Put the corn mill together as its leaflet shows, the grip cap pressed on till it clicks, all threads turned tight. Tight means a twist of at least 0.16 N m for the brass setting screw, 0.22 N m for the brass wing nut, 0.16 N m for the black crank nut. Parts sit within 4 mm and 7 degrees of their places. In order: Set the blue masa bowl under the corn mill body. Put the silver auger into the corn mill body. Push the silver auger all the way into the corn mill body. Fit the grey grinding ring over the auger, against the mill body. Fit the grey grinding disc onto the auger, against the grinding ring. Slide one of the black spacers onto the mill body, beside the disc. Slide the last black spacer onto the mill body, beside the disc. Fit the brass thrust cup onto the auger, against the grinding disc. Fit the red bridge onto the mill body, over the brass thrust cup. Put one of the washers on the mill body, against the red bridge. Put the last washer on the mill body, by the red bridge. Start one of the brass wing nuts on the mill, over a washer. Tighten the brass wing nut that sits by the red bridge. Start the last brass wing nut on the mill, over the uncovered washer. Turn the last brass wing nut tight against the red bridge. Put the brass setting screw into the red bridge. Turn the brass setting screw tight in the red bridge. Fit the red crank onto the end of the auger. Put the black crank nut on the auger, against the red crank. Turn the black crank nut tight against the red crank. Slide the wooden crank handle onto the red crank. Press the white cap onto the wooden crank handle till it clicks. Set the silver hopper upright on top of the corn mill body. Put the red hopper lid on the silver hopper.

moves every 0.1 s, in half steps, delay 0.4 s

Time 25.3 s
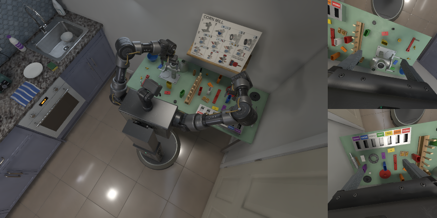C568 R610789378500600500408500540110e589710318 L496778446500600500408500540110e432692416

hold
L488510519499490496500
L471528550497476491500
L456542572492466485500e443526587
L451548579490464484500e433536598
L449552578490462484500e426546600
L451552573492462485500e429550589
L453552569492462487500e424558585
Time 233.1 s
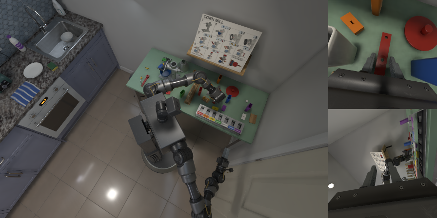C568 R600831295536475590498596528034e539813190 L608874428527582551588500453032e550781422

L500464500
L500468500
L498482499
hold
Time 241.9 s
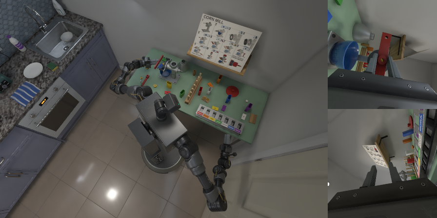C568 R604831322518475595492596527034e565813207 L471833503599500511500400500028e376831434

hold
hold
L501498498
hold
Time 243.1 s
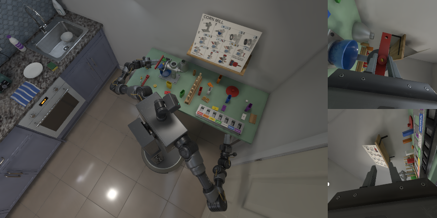C568 R604831322518475595492596527034e565813207 L472833502599500511500400500028e377832433

hold
hold
hold
hold
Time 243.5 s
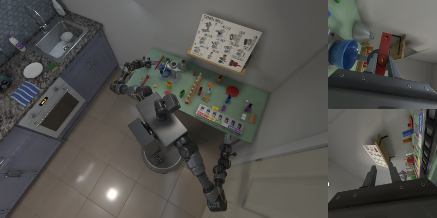C568 R604831322518475595492596527034e565813207 L472833503599500511500400500028e377832433

hold
L505498497500498500500
L508498494
L510498495
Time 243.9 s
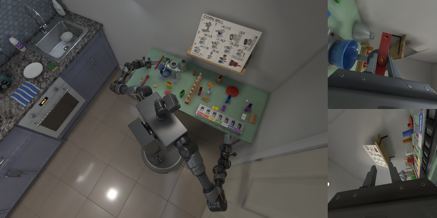C568 R604831322518475595492596527034e565813207 L472833503599500511500400500028e377832433

L510498495
hold
hold
hold
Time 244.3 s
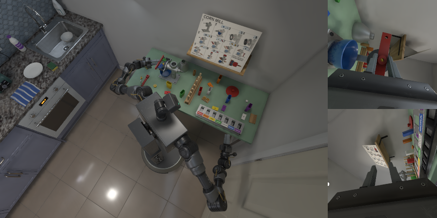C568 R604831322518475595492596527034e565813207 L473833502599500512500400500028e377832433

hold
hold
hold
hold
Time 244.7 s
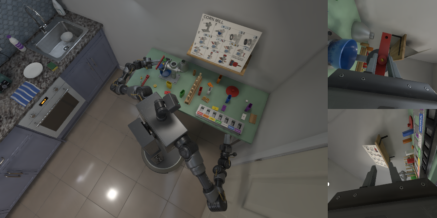C568 R604831322518475595492596527034e565813207 L474833502599500512500400500028e377833433

hold
L516498490
L531498483
L531496483e511518497
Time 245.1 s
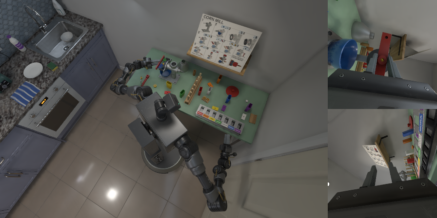C568 R604831322518475595492596527034e565813207 L474833502599500512500400500028e377833433

L521496488e509514499
Le504506499
L503498497
hold
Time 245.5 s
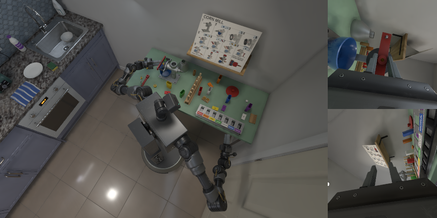C568 R604831322518475595492596527034e565813207 L478833500599500512500400500028e378834433

hold
L503498499500500500511
hold
hold
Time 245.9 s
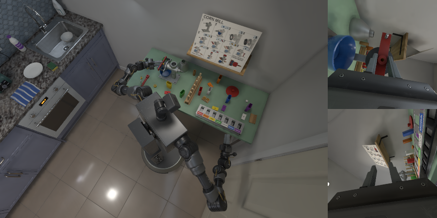C568 R604831322518475595492596527034e565813207 L479833499599500512500400500028e379835432

hold
L494502498
L470502496
L442500492499502502500
L425496484499512510500
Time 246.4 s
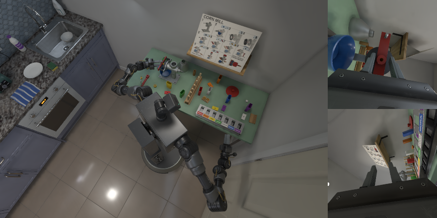C568 R604831322518475595492596527034e565813207 L479833499599500512500400500039e379835433

L421488477496522520500e455422509
L439470468496528526500
L464452457496528526500
L503442446497528528500
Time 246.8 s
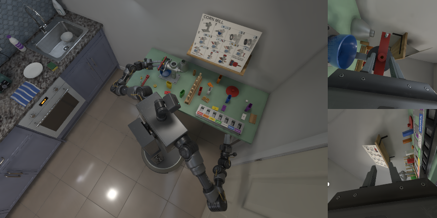C568 R604831322518475595492596527034e565813207 L474833498599501512501400500039e376834430

L535440438496526530500
L561446434498526533500
L573458435500522534500e525452565
L584466435502520534500e539454576
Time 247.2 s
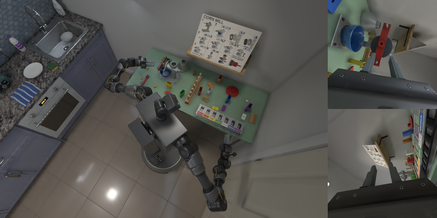C568 R604831322518475595492596527034e565813207 L461828492599516496516401501039e368817432

L586472435502516534500e548450581
L590478437502512532500e556440585
L589484440502508532500e567434585
L591488441505504531500e579426587
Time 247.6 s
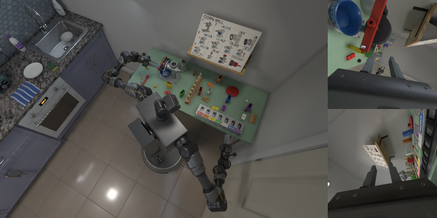C568 R604831322518475595492596527034e565813207 L471817479591537479538407498039e369804442

L592494443505500531496
L592502443505496531500
L594504444505494529493
L593510446505490529500e646402562
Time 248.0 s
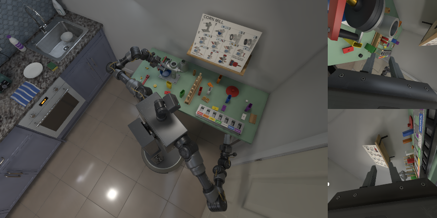C568 R604831322518475595492596527034e565813207 L489813466577557473558419492039e381793459

L595512447505488529497
L594518449505484529500
L594524449505480529500
L594530450504478527500
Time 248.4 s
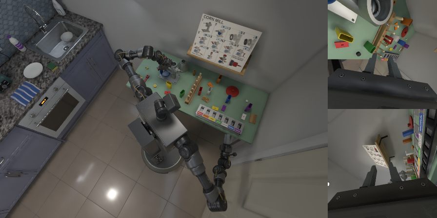C568 R604831322518475595492596527034e565813207 L507812454563574477574434491032e403775476

L591532454504476527500e681442474
L588538457502472526500e673454459
L585540458503470524500
L578546460503468524500
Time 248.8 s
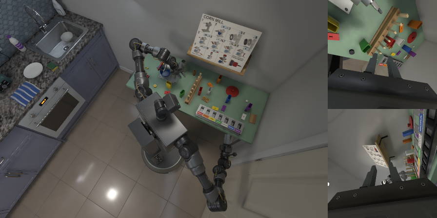C568 R604831322518475595492596527034e565813207 L526816444548586486587451497029e439757483

L572548465501468523500
L569552470500468521500
L564554472498468520500
L557556474498466520500
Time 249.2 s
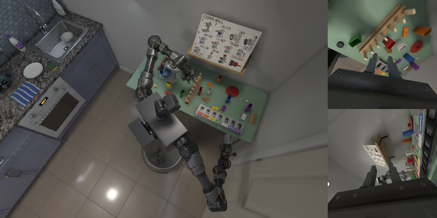C568 R604831322518475595492596527034e565813207 L544824435533594495594468514029e474747475

L554558477498466518500
L549560480496466518500e575532442
L545562483494466517500e568526440
L544572487496472513500e562538444
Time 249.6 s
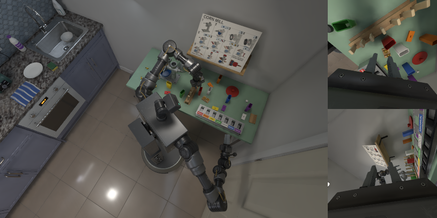C568 R604831322518475595492596527034e565813207 L559834428518598501592483535029e499750463

L544584489498480508500
L536598493499488504500
L526596498
L512566502
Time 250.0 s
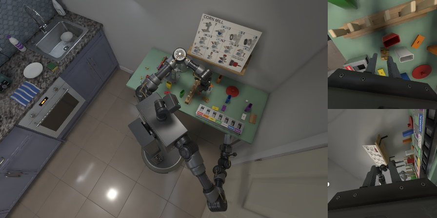C568 R604831322518475595492596527034e565813207 L569846423504600501582496557029e516757451

hold
hold
L498498499
hold
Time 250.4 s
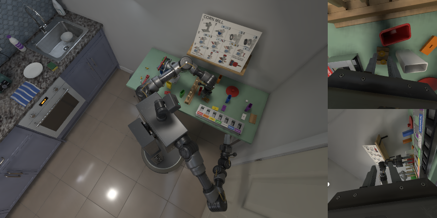C568 R604831322518475595492596527034e565813207 L576862422499600500576501565029e525770443

L499506497
L496518494500502500500
L494522492
L496516494
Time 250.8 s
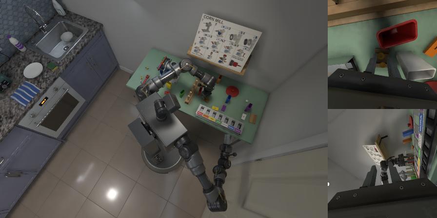C568 R604831322518475595492596527034e565813207 L577868422500600500576500564029e525773443

hold
hold
L500500500500500500471
hold
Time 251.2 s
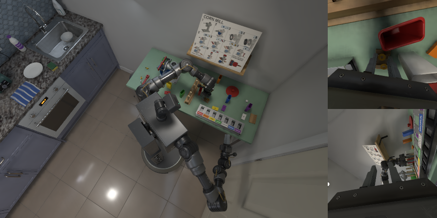C568 R604831322518475595492596527034e565813207 L576870421500600500577500564029e526775443

hold
hold
hold
L500490500
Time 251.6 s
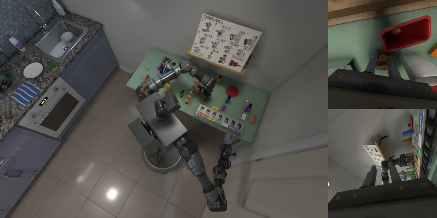C568 R604831322518475595492596527034e565813207 L576871421500600500577500564027e526775443

L500480500
L499474502
L497476501
L500484500
hold
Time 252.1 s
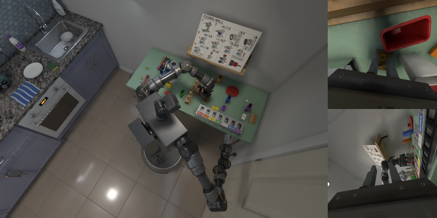C568 R604831322518475595492596527034e565813207 L576871420500600500577500564020e526775443

hold
hold
hold
L476472490492510493500
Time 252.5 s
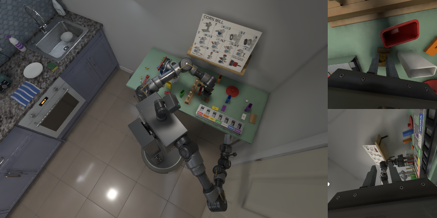C568 R604831322518475595492596527034e565813207 L576866421500600500577500564020e525772443

L452444480483520488500
L431426480478528482500
L423426486478530482500
L420424493477528480500
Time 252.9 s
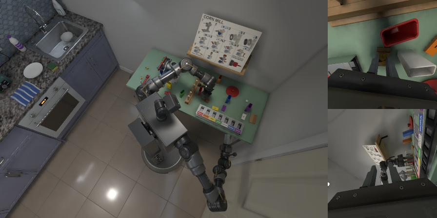C568 R604831322518475595492596527034e565813207 L576866420500600500577500563020e525772443

L422424500478528478500
L421424510480528477500
L421420523480528477500
L421420536481526475500e349490563
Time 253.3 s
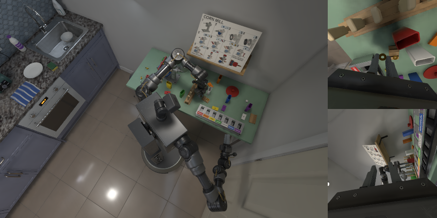C568 R604831322518475595492596527034e565813207 L563852417511598485588498548020e511765459

L425422543481524473500e342496552
L428426553484522472500e338504540
L432430560485520470500e340514526
L434436569486520470500
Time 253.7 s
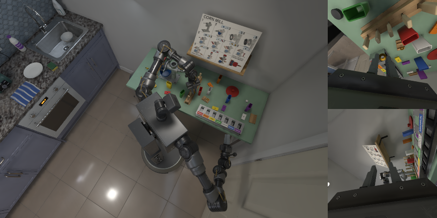C568 R604831322518475595492596527034e565813207 L547836420522592469594488532020e486761475

L438440575489518469500
L442446582491516468500
L445450587492514466500
L445456592492512466500
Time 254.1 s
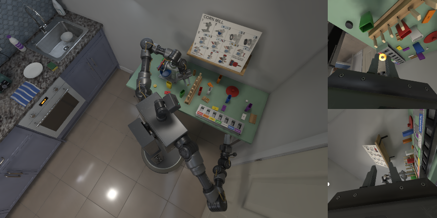C568 R604831322518475595492596527034e565813207 L533822431535582455594471520020e454761484

L448464595494510467500
L449472599497510465500
L451478600499508464500
L450486602502506463500
